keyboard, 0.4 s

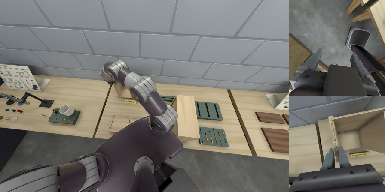R -276 728 562, 2 94 33, 100 0 -8, 18. L -472 658 -193, 0 100 0, 82 0 57, 94. Base. Head -34 60. Camera 1737, 0 87 50, 100 0 0

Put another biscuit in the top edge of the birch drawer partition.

R> d9 r32 s5 k1 e2 j1
